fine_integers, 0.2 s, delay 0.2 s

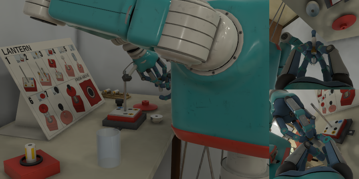R 330 -113 127, 26 95 -18, -6 -17 -98, 6, tips 0 23 85, 11 0 125, 0 43 123, -10 0 124. L 334 -106 149, -18 -65 -74, 81 32 -49, 13, tips 0 14 123, 15 0 123, 0 -13 124, -12 0 124. Base. Camera -192 752 357, 57 -78 -24, -81 -59 0
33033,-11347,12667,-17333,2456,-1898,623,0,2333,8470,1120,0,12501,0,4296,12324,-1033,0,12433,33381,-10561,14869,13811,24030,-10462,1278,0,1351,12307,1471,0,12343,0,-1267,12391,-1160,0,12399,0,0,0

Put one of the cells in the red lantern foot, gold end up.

33045,-11326,12681,-17333,2455,-1900,614,0,2324,8424,-331,0,11725,0,4312,12277,430,0,11648,33319,-10533,14855,13814,24027,-10466,0,0,663,12056,290,0,11850,0,-381,11833,-364,0,11896,-7,0,-1
